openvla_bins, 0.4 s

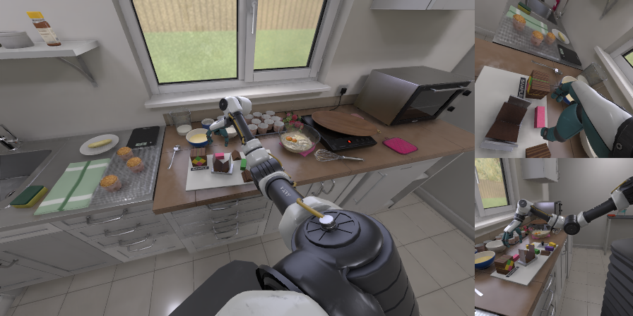R -94 -77 788, -2 76 65, -95 -22 22, 66, tips 15 6 124, 24 87 125, 6 87 125, -10 40 66, -21 39 60. Base. Head -40 43. Camera 1527, 0 -72 -69

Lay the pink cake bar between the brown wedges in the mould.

124 137 146 144 91 89 175 128 128 128 128 128 128 128 128 128 128 128 128 128 128 128 128 128 128 128 128
